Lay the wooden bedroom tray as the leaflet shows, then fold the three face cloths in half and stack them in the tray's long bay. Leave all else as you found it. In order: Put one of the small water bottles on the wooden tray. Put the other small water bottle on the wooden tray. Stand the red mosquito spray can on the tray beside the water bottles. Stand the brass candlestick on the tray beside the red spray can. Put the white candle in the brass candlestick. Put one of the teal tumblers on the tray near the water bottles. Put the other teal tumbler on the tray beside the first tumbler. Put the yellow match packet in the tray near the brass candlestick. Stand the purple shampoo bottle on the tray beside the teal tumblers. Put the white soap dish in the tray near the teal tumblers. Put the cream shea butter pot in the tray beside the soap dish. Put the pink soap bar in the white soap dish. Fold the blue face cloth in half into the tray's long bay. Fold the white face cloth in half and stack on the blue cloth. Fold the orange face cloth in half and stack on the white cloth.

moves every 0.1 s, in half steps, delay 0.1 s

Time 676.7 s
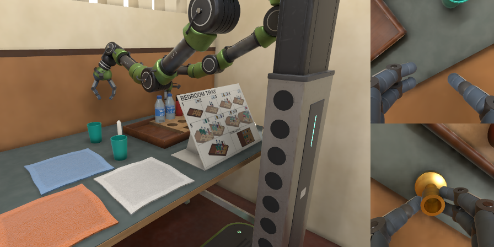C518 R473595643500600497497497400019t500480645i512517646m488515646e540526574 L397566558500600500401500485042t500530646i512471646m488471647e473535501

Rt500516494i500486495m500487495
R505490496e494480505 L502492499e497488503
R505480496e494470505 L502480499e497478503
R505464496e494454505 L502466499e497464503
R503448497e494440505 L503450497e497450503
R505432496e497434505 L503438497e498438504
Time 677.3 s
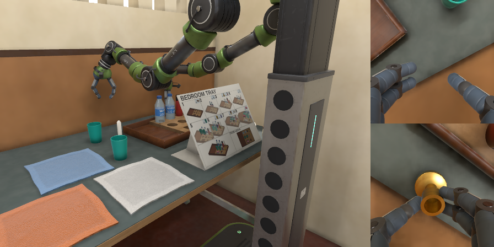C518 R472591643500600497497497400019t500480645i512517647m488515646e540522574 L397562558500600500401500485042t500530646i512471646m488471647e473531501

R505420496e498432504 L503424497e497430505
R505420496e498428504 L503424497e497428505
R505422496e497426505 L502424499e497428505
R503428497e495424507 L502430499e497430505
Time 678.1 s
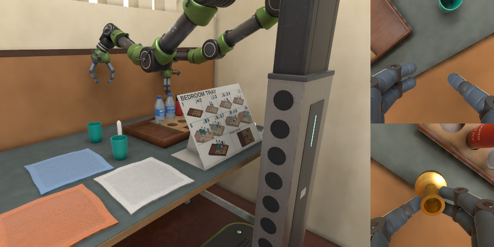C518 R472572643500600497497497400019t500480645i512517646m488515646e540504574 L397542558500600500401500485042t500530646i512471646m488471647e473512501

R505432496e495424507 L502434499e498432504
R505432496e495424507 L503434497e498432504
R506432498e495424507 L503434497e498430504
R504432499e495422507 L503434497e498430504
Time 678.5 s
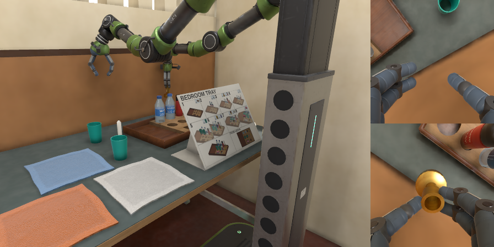C518 R472561643500600497497497400019t500480645i512517646m488515646e540494574 L397531558500600500401500485042t500530646i512471646m488471647e473502501

R504434499e495422507 L502436499e498430504
R503440497e492420506 L502442499e497434503
R505450496e492424506 L502452499e498440501
R505466496 L503468497
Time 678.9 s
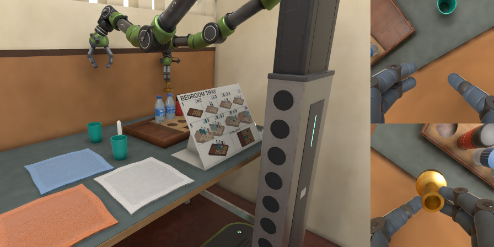C518 R472552644500600497497497400019t500480645i512517646m488515646e540484574 L397523558500600500401500485042t500530646i512471646m488471647e473493501

hold
hold
hold
hold
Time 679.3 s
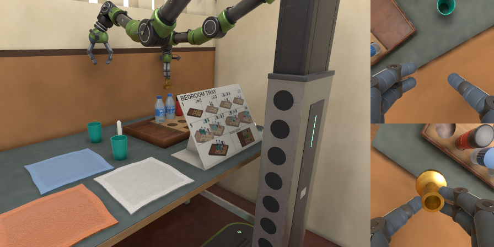C518 R473550643500600497497497400019t500480645i512517646m488515646e540481574 L397521558500600500401500485042t500530646i512471646m488471647e473490501

R516502492500494500500
R531512484499488498500
R550528476499482498500
R562538472499476498500
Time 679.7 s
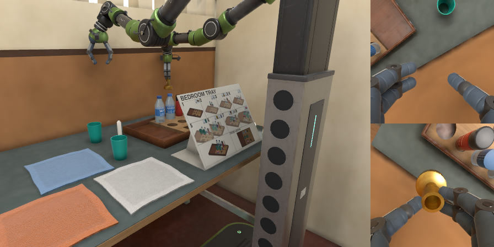C518 R475552642501600497501497400019t500480645i512517646m488515646e544488572 L397521558500600500401500485042t500530646i512471646m488471647e473490501

R571546470500472500500
R574548467498470501500
R577550467498470501500
R577550467499470498500
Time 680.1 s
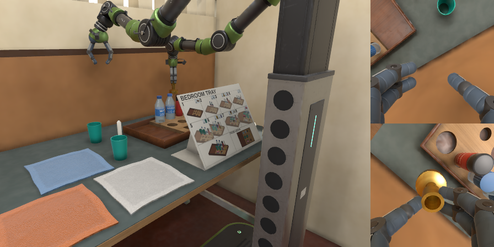C518 R485559638501600496514496401019t500480645i512517646m488515646e555502566 L397521558500600500401500485042t500530646i512471646m488471647e473490501

R577552467499470498500
R571554467499470498500
R564558468500474500500
R557564468500480500500t500515495i500486494
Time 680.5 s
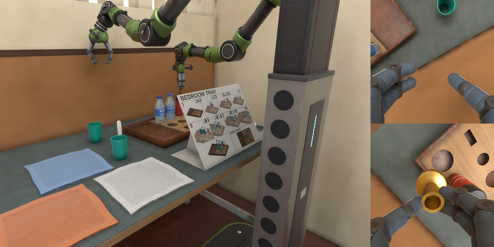C518 R497568633502600496531496405019t500480645i512517646m488515646e566512560 L397521558500600500401500485042t500530646i512471646m488471647e473490501

R546572467
R534576469
R524568472
R516554479
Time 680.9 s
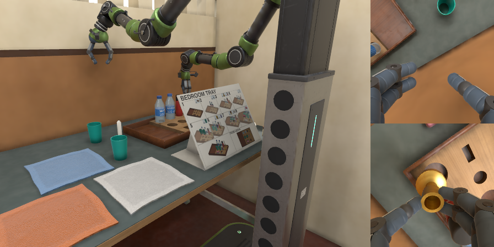C518 R502578629503600496536496407019t500480645i512517646m488515646e571516555 L397521558500600500401500485042t500530646i512471646m488471647e473490501

R511534485
hold
hold
R503500497
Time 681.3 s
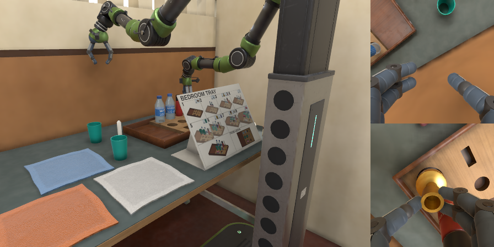C518 R504584627503600496536496407019t500480645i512517646m488515646e572517554 L397521558500600500401500485042t500530646i512471646m488471647e473490501

hold
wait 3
R500496500
hold
R500498500
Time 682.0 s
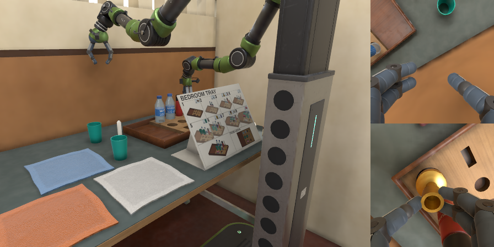C518 R504585627503600496536496407019t500480645i512517646m488515646e572517554 L397521558500600500401500485042t500530646i512471646m488471647e473490501

hold
hold
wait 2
R499500498
R497502500
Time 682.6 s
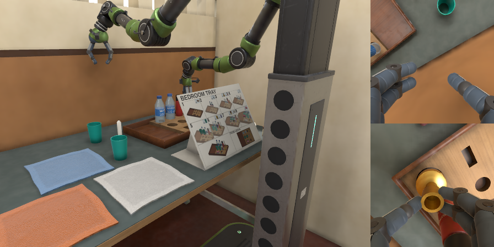C518 R504585627503600496536496407019t500480645i512517646m488515646e572517554 L397521558500600500401500485042t500530646i512471646m488471647e473490501

R497506500
R499506498
R502508499
R502508499
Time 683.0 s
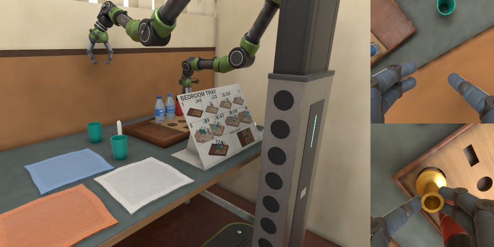C518 R503586627503600496536496407019t500480645i512517646m488515646e571517554 L397521558500600500401500485042t500530646i512471646m488471647e473490501

R502510499
R502508499
R502510499
R502508499
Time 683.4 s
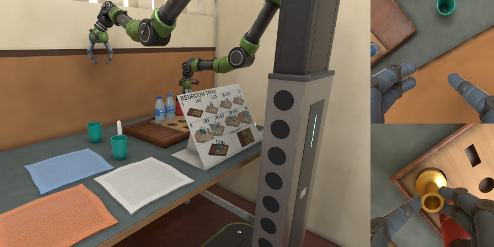C518 R503588627503600496536496407019t500480645i512517646m488515646e571516555 L397521558500600500401500485042t500530646i512471646m488471647e473490501

R502508499
R503508497
R503510497
R503510497
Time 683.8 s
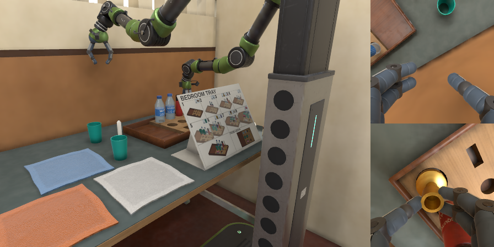C518 R503590627503600496536495407019t500480645i512517646m488515646e571516555 L397521558500600500401500485042t500530646i512471646m488471647e473490501

R502510499
R502508499
R502508499
R502508499
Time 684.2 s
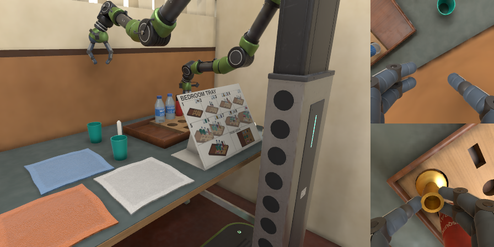C518 R503592627502600496536496407019t500480645i512517646m488515646e571516555 L397521558500600500401500485042t500530646i512471646m488471647e473490501

R502496499
hold
R502496499
hold
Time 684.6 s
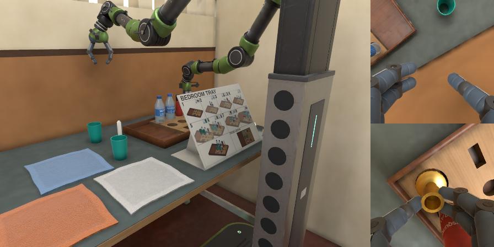C518 R503591628502600496536496407019t500480645i512517646m488515646e570516555 L397521558500600500401500485042t500530646i512471646m488471647e473490501

hold
hold
R503498497t500510497i500490496m500490496
Rt500503499i500497499m500497499
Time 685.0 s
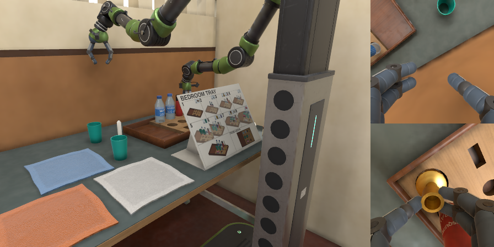C518 R503591627502600496536496407019t500480645i512517646m488515646e571516555 L397521558500600500401500485042t500530646i512471646m488471647e473490501

Rt500499500i500501500m500501500
Rt500498500i500502500m500502500
Rt500497500i500503500m500503500
Rt500496500i500505500m500505500
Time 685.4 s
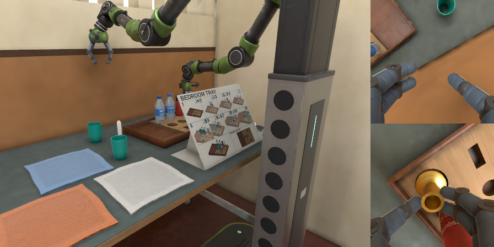C518 R503591627503600496536496407024t500478645i512520646m488517647e571516555 L397521558500600500401500485042t500530646i512471646m488471647e473490501

Rt500490500i500511500m500514500
Rt500493500i500511500m500514500
Ri500507500m500509500
Ri500502500m500503500
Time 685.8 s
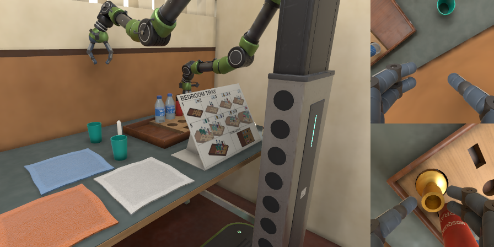C518 R503591627503600496536496407043t500470645i512530647m488530647e571516555 L397521558500600500401500485042t500530646i512471646m488471647e473490501

Rm500499500
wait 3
R502496499
R502488499
R502476499
R504458499
R506448501
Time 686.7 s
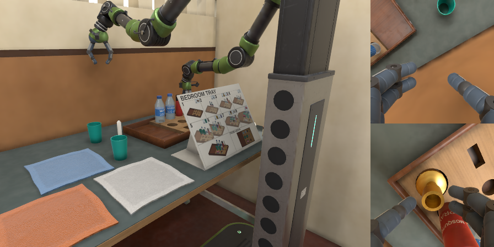C518 R503590627503600496536496407043t500470645i512530647m488529647e571516555 L397521558500600500401500485042t500530646i512471646m488471647e473490501

R506456501
hold
R502486499
hold
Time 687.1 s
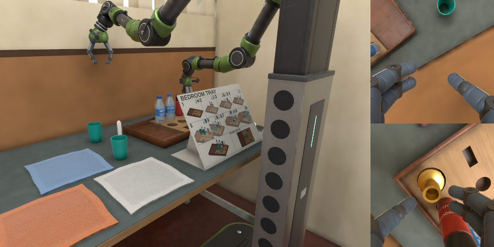C518 R504584628502600496536496407043t500470645i512530647m488529647e572517554 L397521558500600500401500485042t500530646i512471646m488471647e473490501

hold
R502498499
R503494500 L505500493
R511480507 L513512481
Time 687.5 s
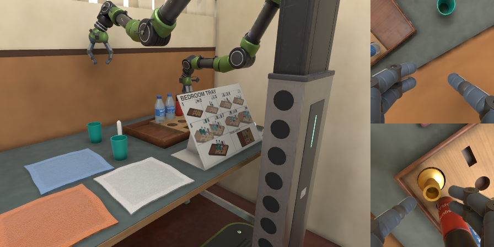C518 R504583628503600496536496407043t500470645i512530647m488529647e572517554 L397521558500600500401500485042t500530646i512471646m488471647e473490501

R518460516500498500500 L522528464500502500500
R535438526 L535548442502504499500
R551426536500502500500 L545560423500504497500
R566428542500514500500 L554570411500506497500
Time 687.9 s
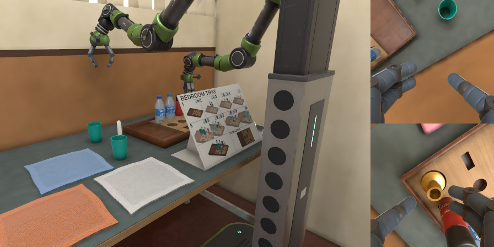C518 R509575632503600496536496407043t500470645i512530647m488529647e574517555 L402528549501600501401501487042t500530646i512471646m488471647e477499495

R576438548500524500500 L557574406
R585448552503532500500 L559576405500506497500
R591456557503536500500 L559578405
R595460559503538500500 L559578405500506497500
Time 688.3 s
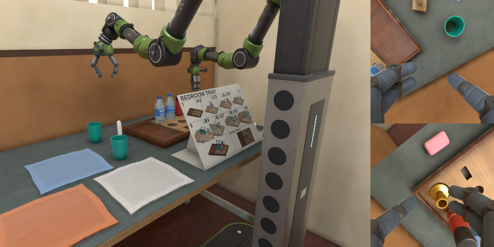C518 R519567639502600497523496403043t500470645i512530647m488529647e578518557 L410538537502600501401502489042t500530646i512471646m488471647e486511483

R597462560503538500500 L559576405499506498500
R597462560503540500500 L559576405499506498500
R598462559503540500500 L559576405500506497500
R599460560503538500500 L555580410
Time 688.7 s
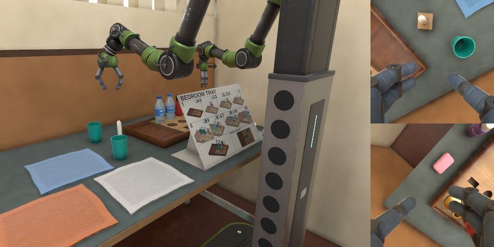C518 R536561650500600498500498400043t500470645i512530647m488529647e581518560 L419552521503600501400503493042t500530646i512471646m488471647e498521471

R598460559503538500500 L552584415500504497500
R599462560502538499500 L546596430
R594464557502538499500 L540604441499502498500
R581468550502532499500 L530596457
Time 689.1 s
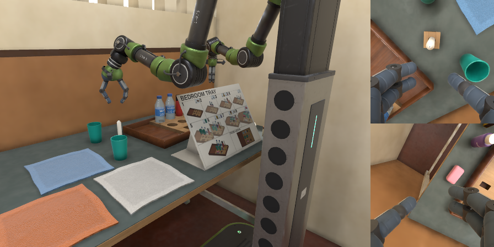C518 R551555659500600499480499402043t500470645i512530647m488529647e584516565 L426566510504600501400504494042t500530646i512471646m488471647e508526460

R562476537502524499500 L520576471
R538484523503514500500 L512548483
R519490510502508499500
hold
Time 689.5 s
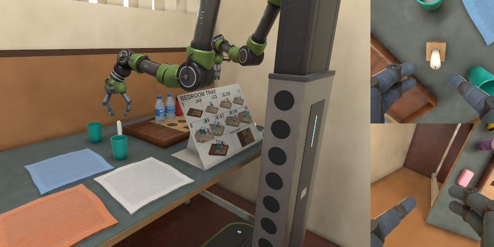C518 R556553663500600499472499404043t500470645i512530647m488529647e585515568 L428574508504600500400504495042t500530645i512471646m488471647e512527457

hold
hold
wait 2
L502516499t500497500i500504500m500503500
L500534497t500496499i500502500m500503499
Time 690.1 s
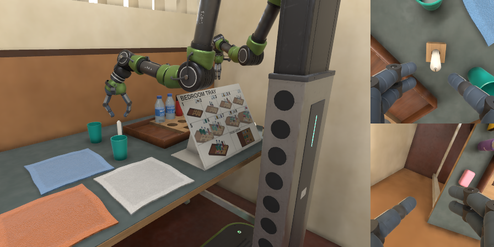C518 R557553663500600499471500404043t500470645i512530647m488529647e585515569 L428575508504600500400504494041t500529646i512471646m488471647e512527457

L500548497t500497500i500503500m500503500
L499550498t500497500i500502500m500503500
L500544497t500494499i500505499m500505499
L500538497t500501500i500501500m500501500
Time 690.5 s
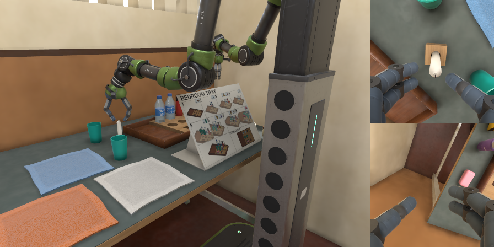C518 R557553663500600499471500404043t500470645i512530647m488529647e585515569 L428581508504600500400504494034t500526645i512474646m488475647e513527457

L502528499t500502500m500499500
L502520499
hold
hold
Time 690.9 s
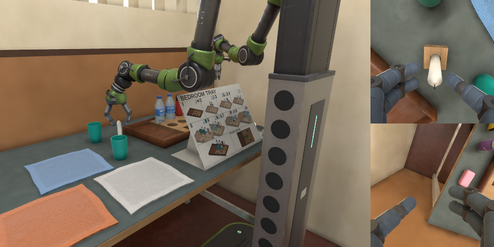C518 R557553663500600499471500404043t500470645i512530647m488529647e585515569 L428586508504600500400504494034t500526645i512475646m488475646e513527457

hold
hold
L500500497t500496500i500504500m500505500
hold
Lt500496500i500504500
